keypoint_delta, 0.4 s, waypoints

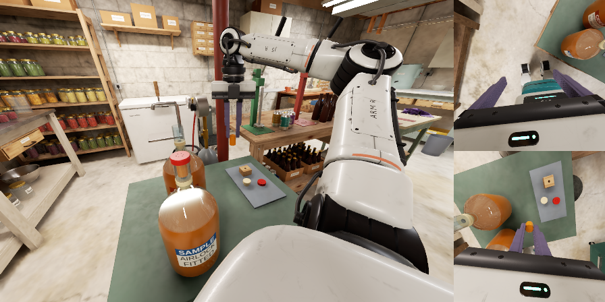R 20 192 492, 1 100 0, 100 -1 1, 22. L -225 75 -18, 0 100 0, 51 0 86, 128. Base. Head -59 28. Camera 496, 0 47 88, 100 0 0

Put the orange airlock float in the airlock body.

R389408494505500500493501499 L500500500500500501500501501 B500500500
